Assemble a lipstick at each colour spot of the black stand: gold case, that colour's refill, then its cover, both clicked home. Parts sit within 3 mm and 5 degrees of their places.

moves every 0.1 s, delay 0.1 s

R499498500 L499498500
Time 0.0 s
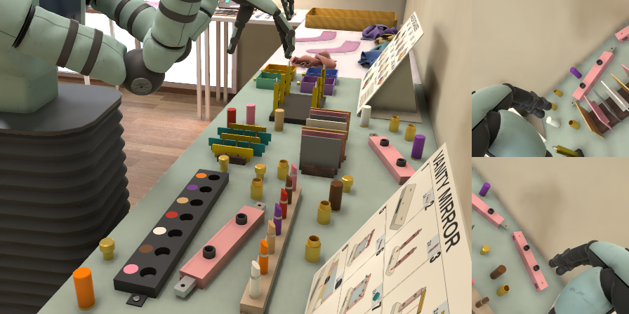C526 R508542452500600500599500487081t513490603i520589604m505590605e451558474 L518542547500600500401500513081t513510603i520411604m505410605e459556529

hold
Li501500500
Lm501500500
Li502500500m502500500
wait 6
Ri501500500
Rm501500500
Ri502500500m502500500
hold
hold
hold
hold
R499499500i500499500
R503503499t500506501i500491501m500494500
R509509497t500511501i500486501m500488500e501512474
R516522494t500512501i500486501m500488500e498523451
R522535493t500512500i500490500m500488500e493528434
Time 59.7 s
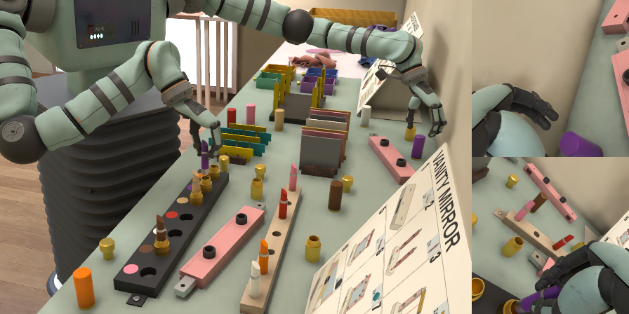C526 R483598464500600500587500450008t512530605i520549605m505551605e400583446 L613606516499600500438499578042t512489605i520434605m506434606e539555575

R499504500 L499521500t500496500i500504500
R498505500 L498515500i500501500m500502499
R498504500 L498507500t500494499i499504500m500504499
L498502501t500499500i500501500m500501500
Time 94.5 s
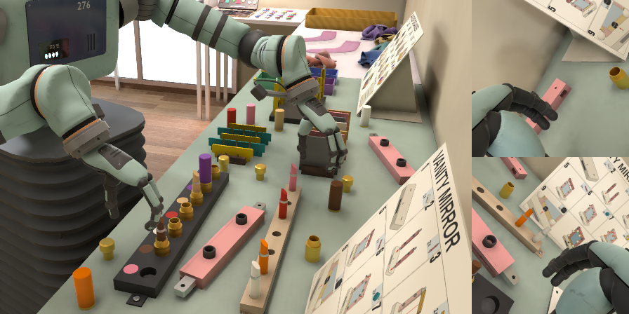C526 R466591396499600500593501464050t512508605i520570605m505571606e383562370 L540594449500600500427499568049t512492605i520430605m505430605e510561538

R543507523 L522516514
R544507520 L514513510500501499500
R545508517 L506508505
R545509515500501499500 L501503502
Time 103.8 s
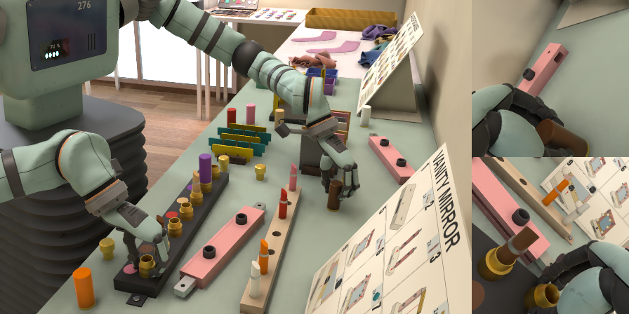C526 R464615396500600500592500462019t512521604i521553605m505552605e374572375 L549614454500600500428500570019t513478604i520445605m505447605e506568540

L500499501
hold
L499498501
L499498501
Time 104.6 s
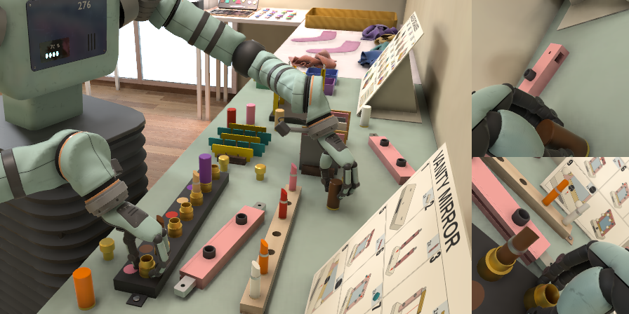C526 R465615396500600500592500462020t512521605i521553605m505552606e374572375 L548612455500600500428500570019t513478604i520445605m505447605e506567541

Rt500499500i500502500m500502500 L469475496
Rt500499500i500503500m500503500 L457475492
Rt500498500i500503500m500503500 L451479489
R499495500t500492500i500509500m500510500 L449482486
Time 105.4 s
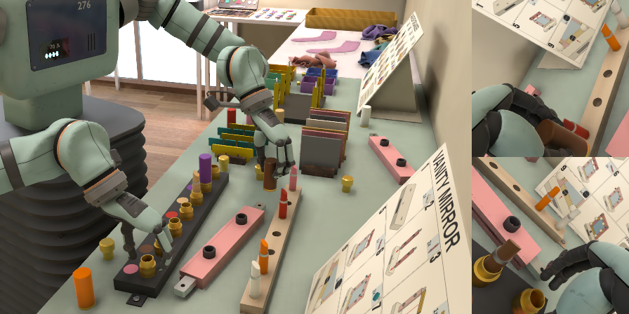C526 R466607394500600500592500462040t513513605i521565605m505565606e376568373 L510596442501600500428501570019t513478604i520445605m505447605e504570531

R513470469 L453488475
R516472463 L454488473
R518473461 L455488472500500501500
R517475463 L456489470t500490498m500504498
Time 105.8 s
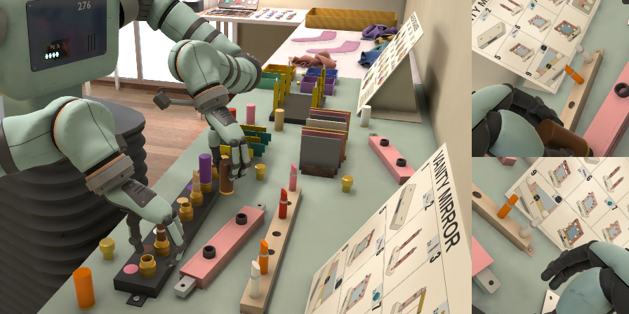C526 R473595378500600500592501462040t513513605i520565605m505565606e380559368 L490591430500600500428500570019t513478604i520445605m505447605e500570513

R515480467 L458490468
R512486473499501499500 L461492468e484486459
R508494483 L466494470e488479464
R504498492 L474495476e487484472
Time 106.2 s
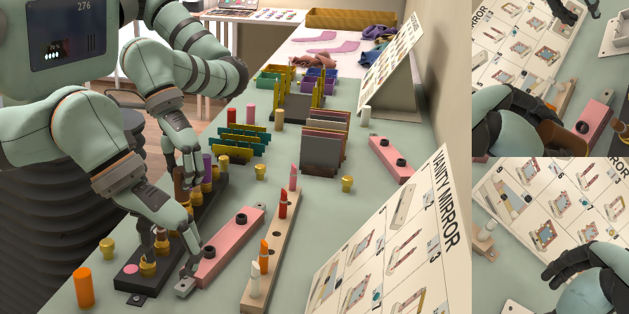C526 R478590366500600500592500461040t513513605i520565605m505565606e383555367 L473588415500600501428500570019t512478604i520445605m505447605e492565494

L483498484
L492500492
L498499499
hold
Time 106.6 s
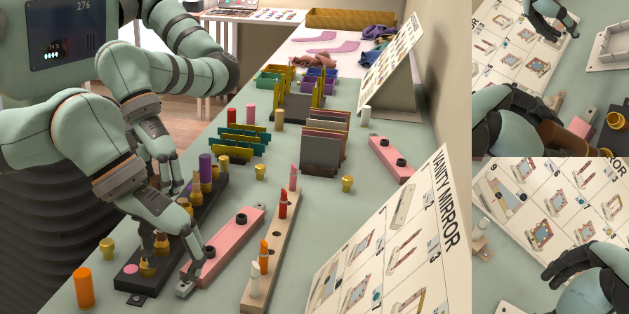C526 R479590365500600500592500461040t513513605i520565605m505565606e384555367 L468588410500600500428500570019t512478604i520445605m505447605e489563489

hold
hold
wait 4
L499500501
L498503500
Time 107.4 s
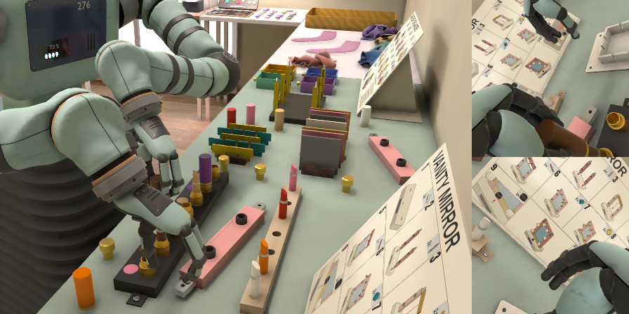C526 R479590365500600500592500461040t513513605i520565605m505565606e384555367 L468589410500600500428500570019t512478604i520445605m505447605e489563489

L498509500
L499515501
L500519502
L500520502
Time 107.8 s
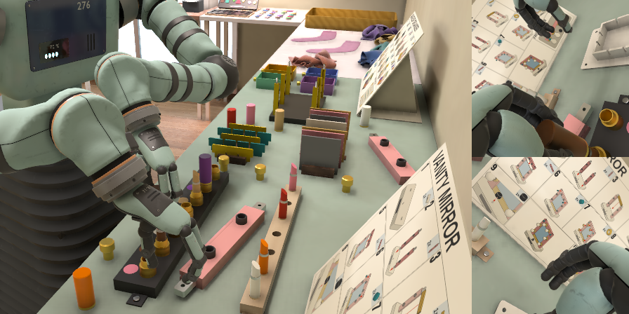C526 R479590365500600500592500461040t513513605i520565605m505565606e384555367 L468595410500600500428500570019t512478604i520445605m505447605e488566490

L500516501
L500512501
L500508502
L500505502
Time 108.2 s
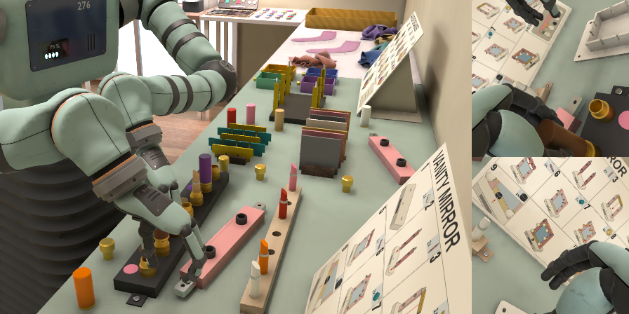C526 R479590365500600500592500461040t513513605i520565605m505565606e384555367 L468602410500600500428500570019t512478604i520445605m505447605e487568492

L499502501
L499500501
hold
hold
L500500502t501492498i499505498m500503499
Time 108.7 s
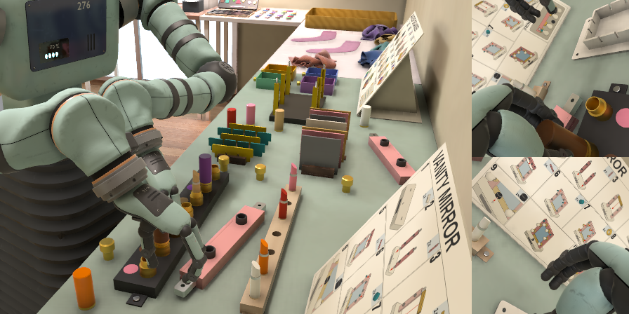C526 R479590365500600500592500461040t513513605i520565605m505565606e384555367 L468603410500600500428500570019t512478604i520445605m505447605e487568492

L500502502t500497500i500502500m500501500
Lt500501500i500499500m500499500
L500498502t500501500i500498500m500499500
L500494502t500502500i500498500m500498500
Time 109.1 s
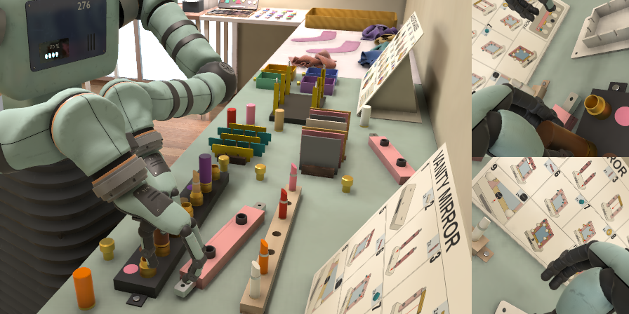C526 R479590365500600500592500461040t513513605i520565605m505565606e384555367 L468604410500600500428500570022t512480605i520445605m505446605e487569492

L500489501t500502500i500497500m500497500
L499483501t500504500i500495500m500494500
L499480502t501502500e503491496
L499482502
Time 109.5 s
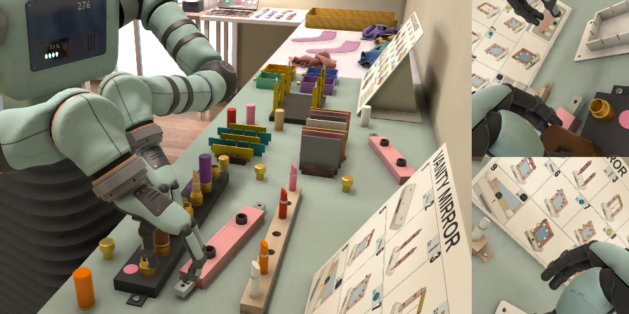C526 R479590365500600500592500461040t513513605i520565605m505565606e384555367 L468599410500600500428500570029t512482605i520440605m505441605e488567491

L499486502
L499492502
hold
L500498501
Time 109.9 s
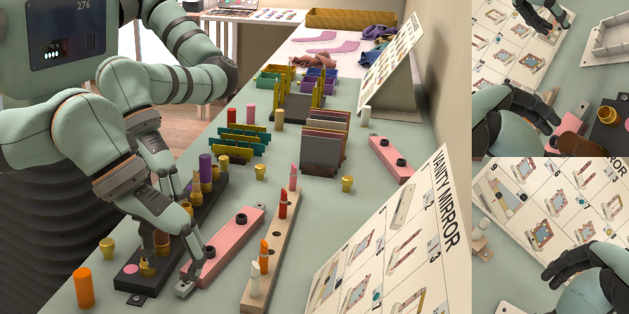C526 R479590365500600500592500461040t513513605i520565605m505565606e384555367 L468594410500600500428500570031t513483605i520439605m505439605e488565490

hold
Lt500495500i500503500m500503500
Lt500493500i500505500m500505500
L499500502i500505500
Lt500494500i500505500m500505500
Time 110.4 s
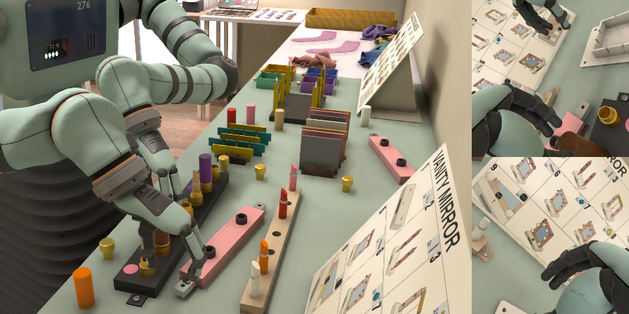C526 R479590365500600500592500461040t513513605i520565605m505565606e384555367 L468595410500600500428500570022t513477605i520443605m505443605e488565490

L500500501i500505500m500505500
Lt500495500i500505500m500505500
Lt500495500i500505500m500505500
L500499502i500505500m500505500
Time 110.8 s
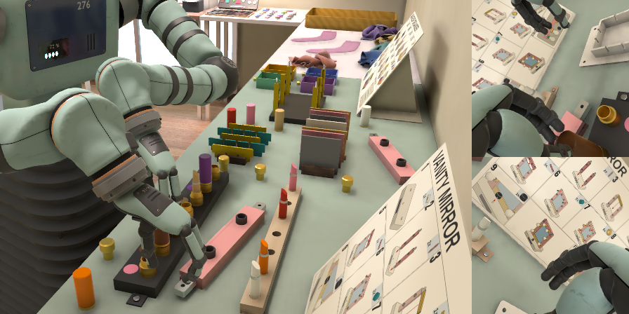C526 R479590365500600500592500461040t513513605i520565605m505565606e384555367 L468595410500600500428500570010t513472605i520449605m505449605e488566491

L500500502t500496498i500502499m500502499
L499501501t500498500i500502500m500502500
L499502501t500497499i500502499m500501499
L500504502t500494498i499504499m500503499
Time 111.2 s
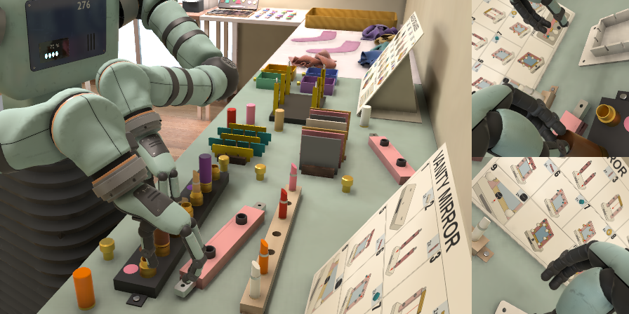C526 R479590365500600500592500461040t513513605i520565605m505565606e384555367 L468596410500600500428500570004t513468604i520452605m505452605e488566491

L500507502t501490496i499505498m500504498
L500509501t501492498i499503499
L500510501
hold
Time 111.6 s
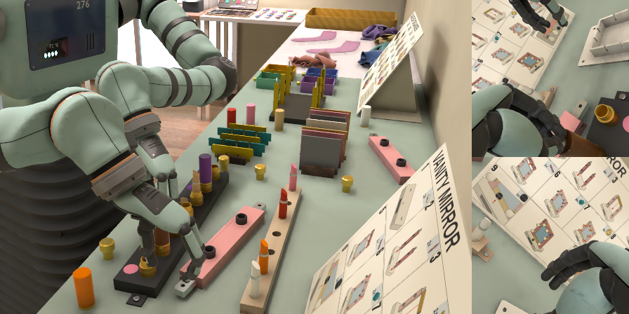C526 R479590365500600500592499461040t513513605i520565605m505565606e384555367 L468596410500600499428500570000t513462602i519455604m505455603e488566491

hold
L502498504t500498499i500501500
R501498501 L505489508t500505501i501495502m500494502
R504494507 L513486520500499500500t500519502i501488501m500485502
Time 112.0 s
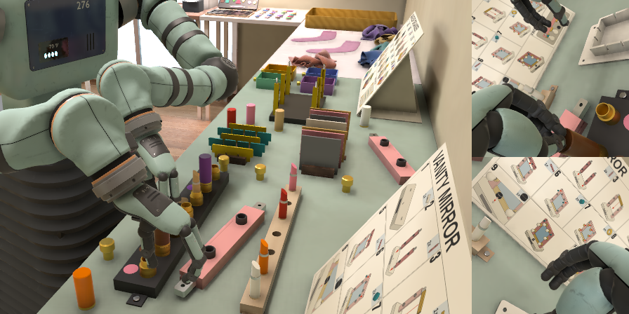C526 R479590365500600500592500461040t513513605i520565605m505565606e384555367 L469595411499600500428500570000t513463603i519453604m505454604e489566492

R507491516 L520490534t500527502i501479501m500481502
R515492530 L525494542500498499500t500524501i500483500m500481500e524504535
R522495540 L527497546500497499500i500486500m500487500
R526499544 L528499546501497500500
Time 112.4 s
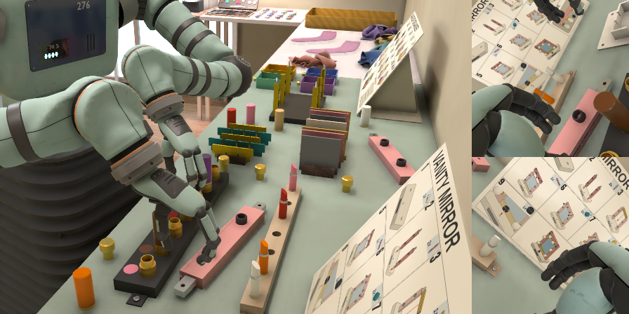C526 R485588376500600500592500461040t513513605i520565605m505565606e392557369 L479592428500600499426501568044t513489605i520433605m505432605e498569507

R527501546 L527500546501497500500
R526502546 L526500547501496500500i500499500
R525502546 L525500548501496500500
R525503546 L524501548501496500500
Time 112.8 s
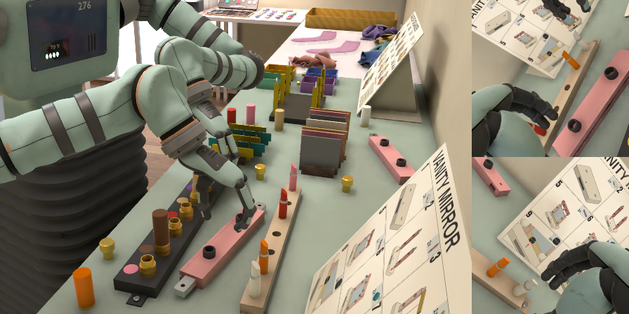C526 R497589396500600500592500461040t513513605i520565605m505565606e408560376 L491593448500600499423500564050t513492604i520430605m505430605e504570528

R526504546 L524501548500496500500
R526504546 L524501549500496500500
R526504546 L522501549501495500500
R526505545 L521501548501495500500
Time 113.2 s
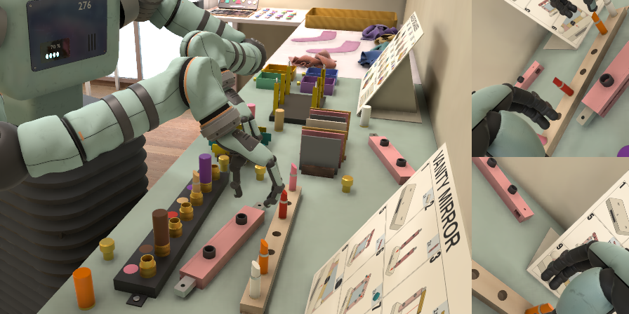C526 R509592417500600500592500461040t513513605i520565605m505565606e424562388 L501594470500600499419500559050t513492604i520430605m505430605e505566553

R525506544 L520502548501496500500
R522507541 L520502548501496499500
R519506535 L519502548500495499500
R513505524 L518502548500495500500
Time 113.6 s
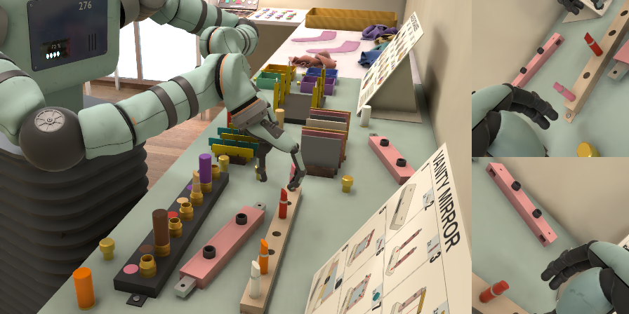C526 R519595435500600499592500461040t513513605i520565605m505565606e436562403 L510595491500600499415501553050t513492604i520430605m505430605e499556578

R506504513 L517502549501495500500
R501502504 L517502549501495500500
R499500500 L516502548500496500500e478440532
L515502549500496500500
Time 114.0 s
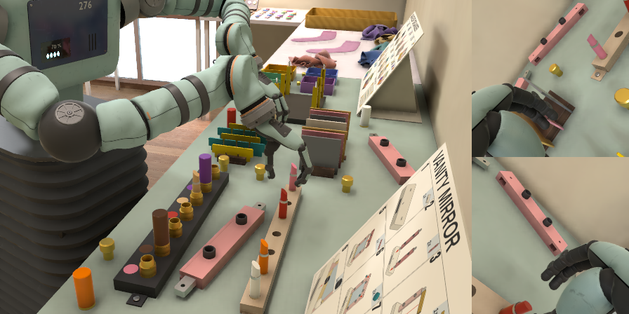C526 R522597439500600500592500461040t513513605i520565605m505565606e438562406 L518597513500600499412500547050t513492604i520430605m505430605e489533596

L515501550500496499500
L514502549500496499500
L512503548501497500500e498433473
L511503549501497501500
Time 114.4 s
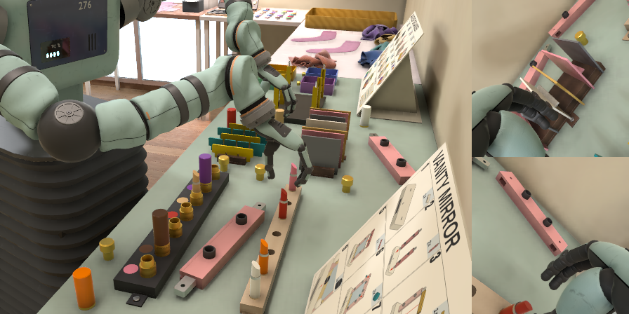C526 R521597439500600500592500461040t513513605i520565605m505565606e437562406 L525599535501600500409501542050t513492604i520430605m505430605e485500591

L511502551500497500500
L509503549500498500500
L506503542501498500500
L503503530
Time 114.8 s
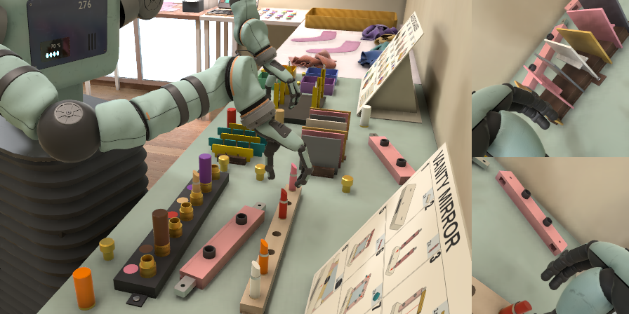C526 R521597439500600500592500461040t513513605i520565605m505565606e437562406 L529601555500600499408500539050t513492604i520430605m505430605e480494591

L501503517
L499501508
hold
hold
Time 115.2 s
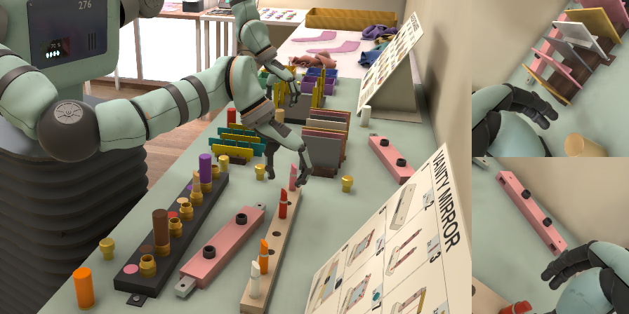C526 R522597438500600500592500461040t513513605i520565605m505565606e437562406 L530602560500600500408500539050t513492604i520430605m505430605e479495593

hold
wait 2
L498498499
L498498498
hold
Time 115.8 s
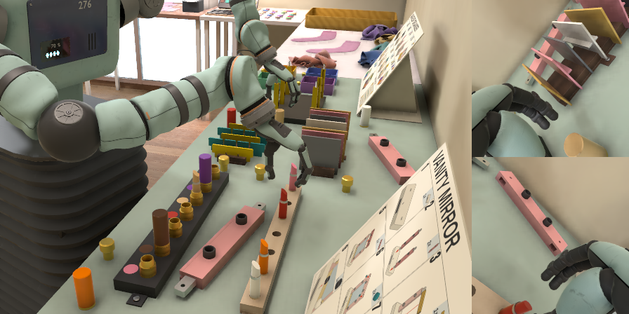C526 R522597439500600500592500461040t513513605i520565605m505565606e437562406 L530602560500600500408500538050t513492604i520430605m505430605e480495593

hold
hold
R497507499t500506500i500495500m500494500
R496517499
R497523499t500506500i500495500m500494500
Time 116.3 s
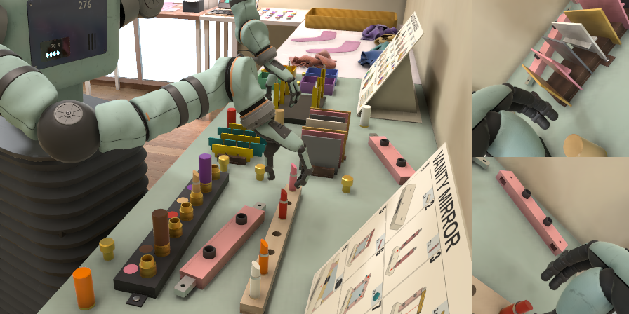C526 R521600438500600500592500461035t513515605i520563605m505562606e436564406 L529602560500600500408500539050t513492604i520430605m505430605e480495592

R498524499t500506500i500495500m500494500
R499518500t500505500i500495500m500494500
R499510500t500505500i500495500m500494500
R498503500500499500500t500505500i500495500m500494500
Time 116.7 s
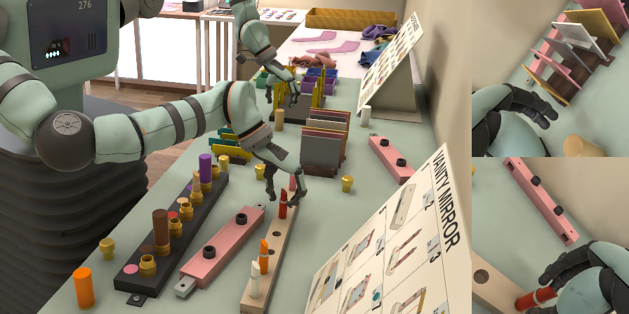C526 R521609438500600500592500461021t513522605i520557605m505555606e435567408 L529602560500600500408500539050t513492604i520430605m505430605e480495592

Rt500505500i500495500m500494500
Rt500506500i500495500m500494500
Rt500506500i500495500m500494500
R499499500t499501499i500494500m500498499
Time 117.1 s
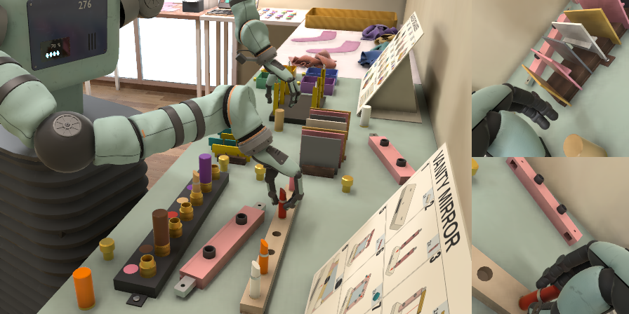C526 R521610438500600500592500462011t513527605i520551606m505549606e435567408 L529602560500600500408500539050t513492604i520430605m505430605e480495592

Rt500505498i500498499m500497498
Rt500510496i499497498m500496497
Rt501512496
Rt501509498
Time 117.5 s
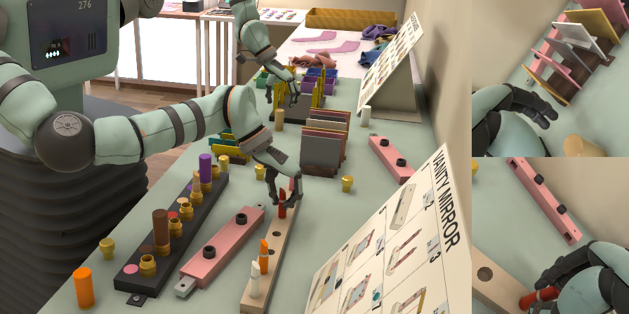C526 R521610438500600500592500462009t513528604i520550605m505548605e435567408 L530602560500600500408500539050t513492604i520430605m505430605e480495593

hold
Ri499496499
hold
R499497500t501509497m500495498
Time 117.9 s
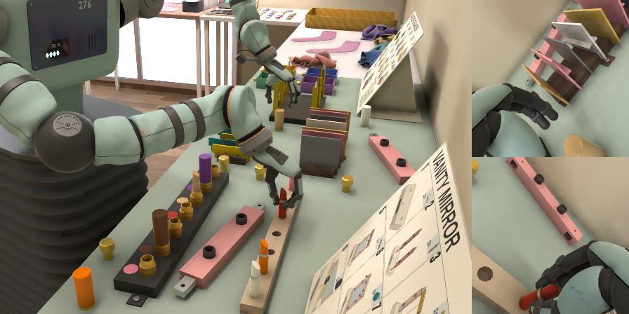C526 R521610438500600500592500462009t513528605i520551605m505548605e435567408 L529602560500600500408500539050t513492604i520430605m505430605e480495592

R499491500i499495498e503495497
R497485500e503493495
R490481499
R480479499
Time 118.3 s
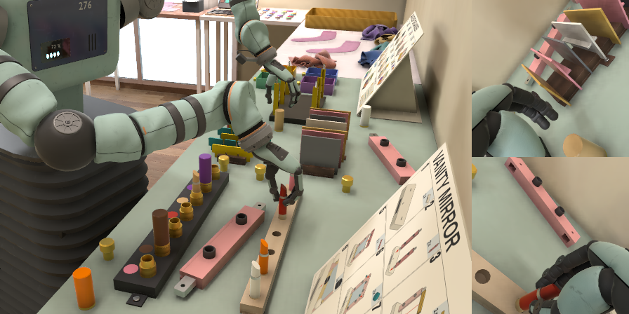C526 R520606438500600500592500462008t513528604i520551605m506548606e435565405 L530602560500600500408500539050t513492604i520430605m505430605e479495592

R467481499t501510497m499494498
R457485498t501511496i499494498m499494497
R453488498
R451490498
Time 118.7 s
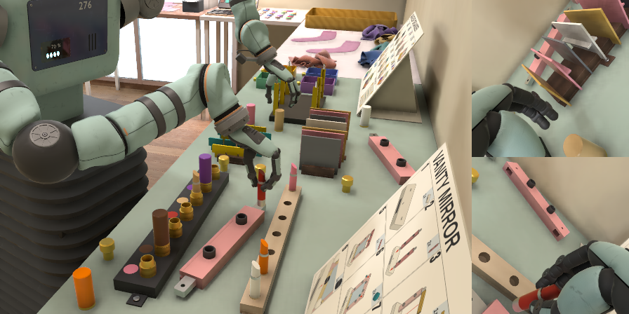C526 R505599438501600500592499462008t514529604i520551605m505547605e426570397 L529602560500600500408500539050t513492604i520430605m505430605e479495592

R451492498t500511497m500495498e475509483
R452494498e476508485
R457496499e478508488
R463498499
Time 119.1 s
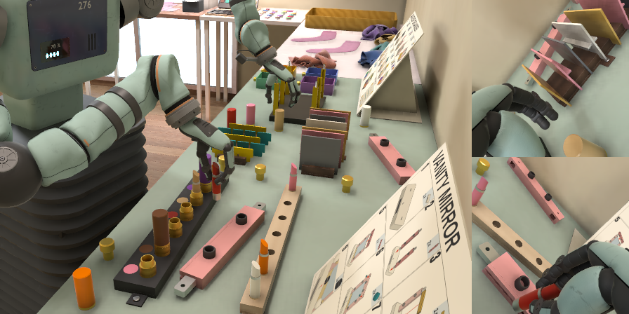C526 R485596437501600500592499462008t513529604i520551605m505547605e415574390 L529602560500600500408500539050t513492604i520430605m505430605e480495592

R474501499
R485503499
R493501499
hold
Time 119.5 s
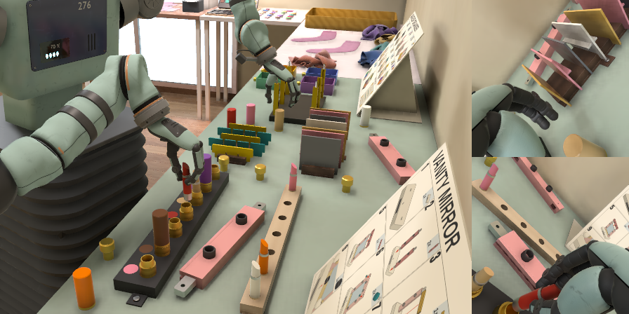C526 R475597436500600500592499462008t513529604i520551605m505547606e410576388 L529602560500600500408500539050t513492604i520430605m505430605e480495592

R499499500
hold
L498499500t500497500i500503500m500503500
R498500500 L498506501t500494500i500505500m500505500
R498502500 L497514501i500505500m500505500
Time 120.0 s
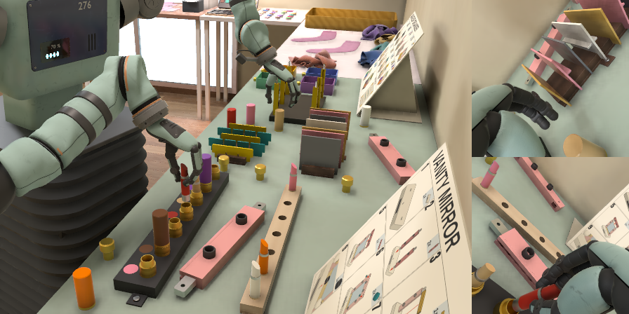C526 R475597436500600500592500462008t513529604i520551605m505547606e410576388 L529603560500600500408500539047t513490604i520431605m505431605e480496593

R499503500 L498520501t500495500i500505500m500505500
R499504500 L498522500t499500500i500501500m500501500
R499505500 L498516500t500495499i500503499m500503499
R499504500 L499508500t500499500i500502500m500502500
